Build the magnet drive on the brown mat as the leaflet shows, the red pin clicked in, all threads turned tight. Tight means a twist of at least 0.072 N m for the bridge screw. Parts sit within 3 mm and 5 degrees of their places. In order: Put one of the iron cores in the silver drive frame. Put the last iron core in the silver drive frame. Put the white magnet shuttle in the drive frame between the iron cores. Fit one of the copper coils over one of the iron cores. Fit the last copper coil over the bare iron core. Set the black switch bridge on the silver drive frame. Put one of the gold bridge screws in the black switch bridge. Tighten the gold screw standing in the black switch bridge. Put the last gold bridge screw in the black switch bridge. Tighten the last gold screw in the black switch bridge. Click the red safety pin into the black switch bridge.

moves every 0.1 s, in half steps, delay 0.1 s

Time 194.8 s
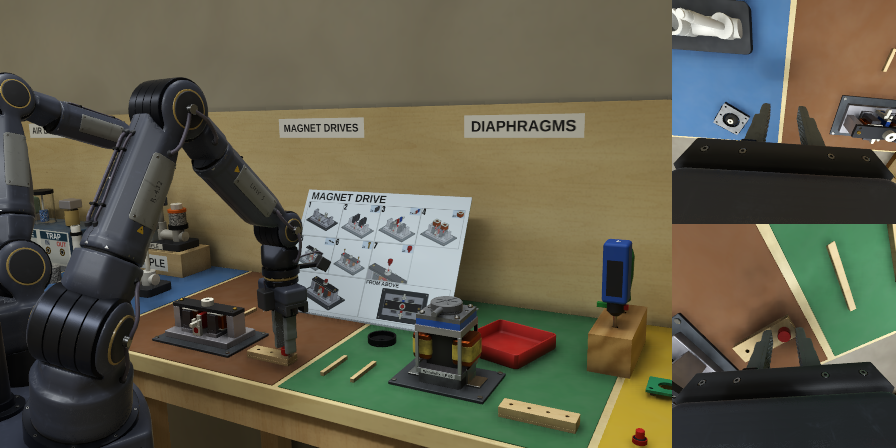C511 R472619543500600500554500416030e438504499 L384582632500600500585500448035e339497573

hold
R498498498500500500470
hold
hold
hold
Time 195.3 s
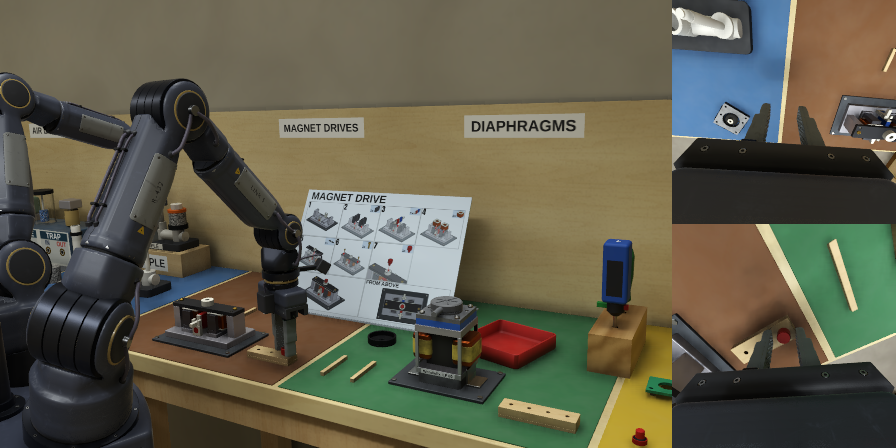C511 R472619543500600500554500416027e438504500 L384582632500600500585500448035e339497573

hold
hold
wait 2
R500474498
R500446498
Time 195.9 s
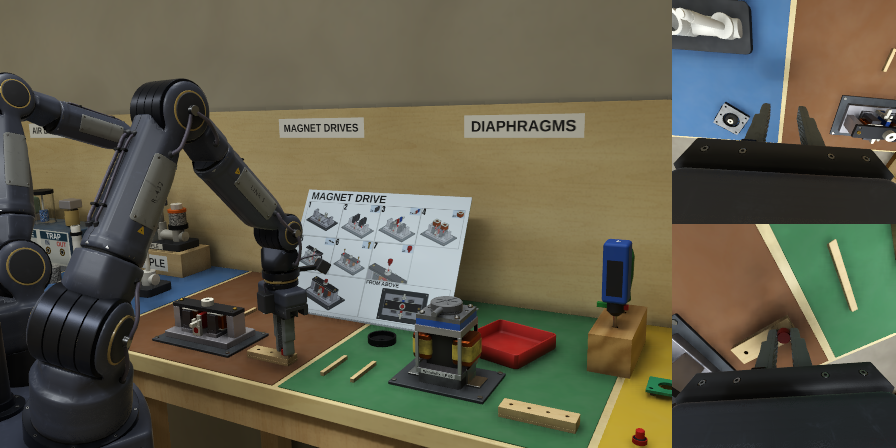C511 R472619543500600500554500416016e438504500 L384582632500600500585500448035e339497573

R500420498
R496408500
R481412512
R459426530
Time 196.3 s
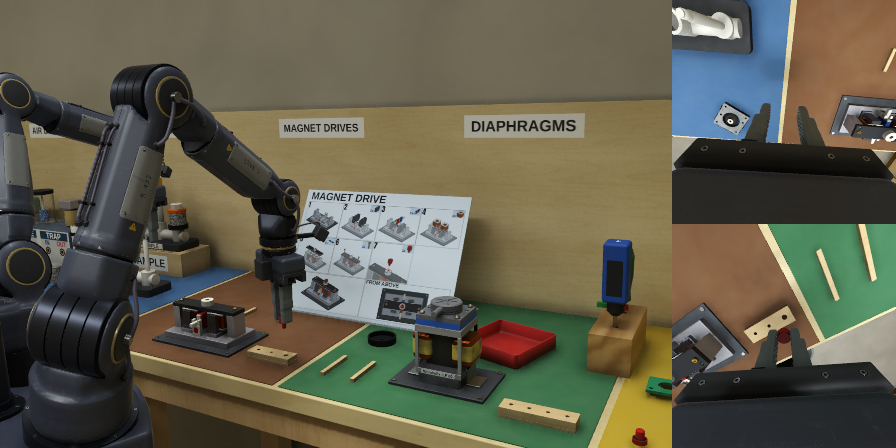C511 R471601543500600500554500416016e434499491 L384582632500600500585500448035e339497573

R437458549e463496513
R424486559e461504533
R416500565e462510539
R418500563e464512539
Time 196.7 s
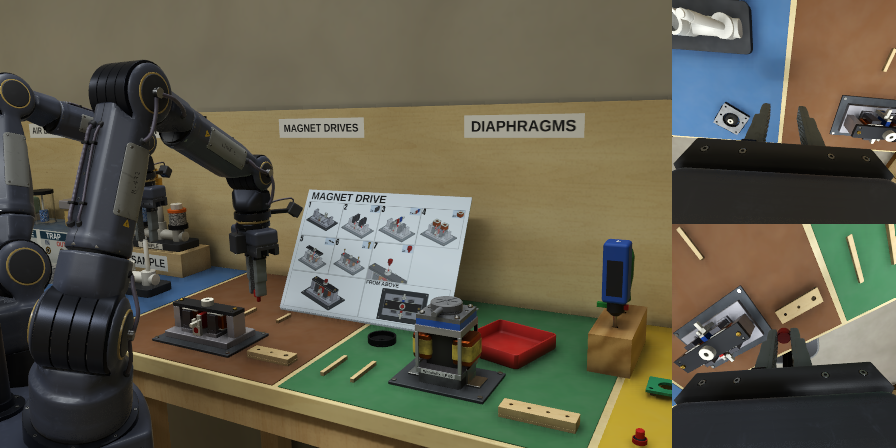C511 R459593553500600500554500416016e426497492 L384582632500600500585500448035e339497573

R418500563
R416500563
R420500561
R427502556
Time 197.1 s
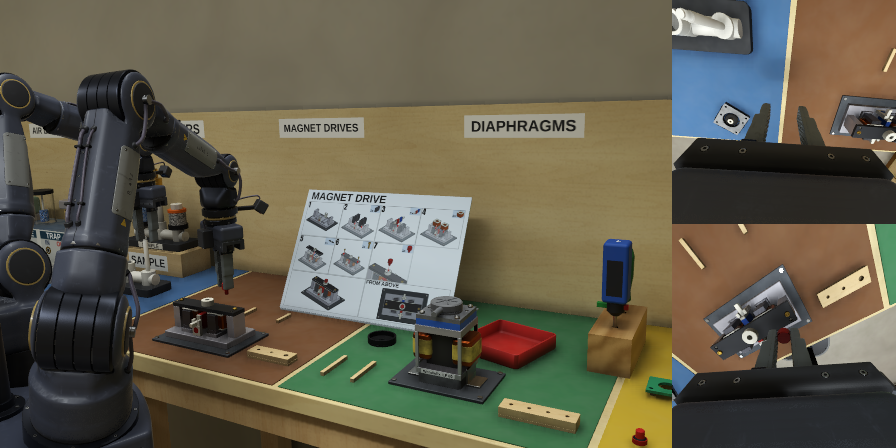C511 R441594568500600500554500416016e418500501 L384582632500600500585500448035e339497573

R450512538
R470520521
R487514507
R498504500
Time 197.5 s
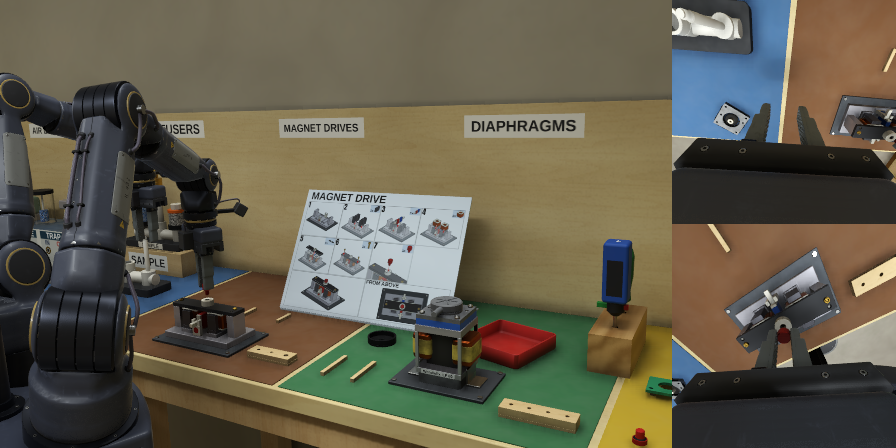C511 R429597578500600500554500416016e413504508 L384582632500600500585500448035e339497573

hold
hold
R500508496
R500516496
R500518496
